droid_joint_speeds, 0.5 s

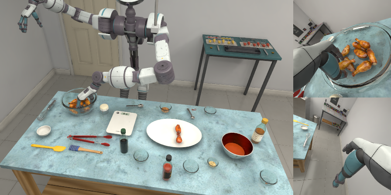R joints 111 131 -67 116 94 -86 5, 192 -740 449, 1 0 -100, 94 -34 1, 119, tips 21 -14 152, 30 130 154, 6 130 155. L joints 88 19 -104 111 39 -57 64, 540 -189 53, 2 0 -100, -72 70 -2, 45, tips 21 -25 153, 30 -90 155, 6 -91 154. Torso joints 561. Base. Camera 1605 469 1060, -78 -16 -61, -22 97 3

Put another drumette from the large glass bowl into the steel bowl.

[0.00, 0.00, 0.00, 0.00, 0.00, 0.00, 0.00, 0.00, 0.000, 0.000, 0.000, 0.000, 0.000, 0.000, 0.000, 0.000, 0.000, 0.00, 0.00, 0.00, 0.00, 0.00, 0.00, 0.00, 0.62, 0.000, 0.000, 0.000, 0.000, 0.000, 0.000, 0.000, 0.000, 0.000, 0.000, 0.000, 0.000, 0.000]
